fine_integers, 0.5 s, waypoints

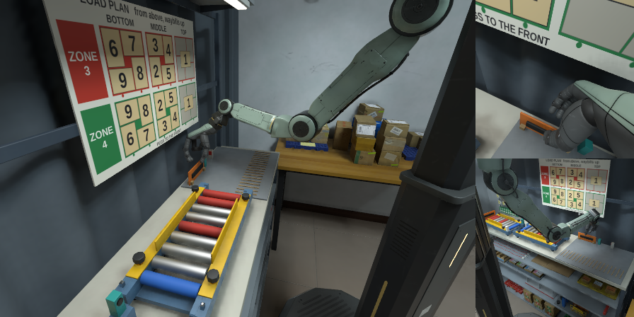R 583 451 956, -24 19 -95, 63 78 0, 37, tips 19 28 149, 31 84 150, 8 85 150, -13 49 79. Base. Camera -343 676 1385, 83 -38 -41, -41 -91 2
58314,45117,95609,-9485,-26792,-1439,3724,1928,2794,14871,3109,8399,15014,796,8458,14980,-1335,4869,7938,0,0,0

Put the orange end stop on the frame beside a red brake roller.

58069,45120,92781,-9488,-26792,-1438,1829,1945,3688,14871,3113,7216,15019,794,7469,14984,-1336,4870,7884,2,0,-5
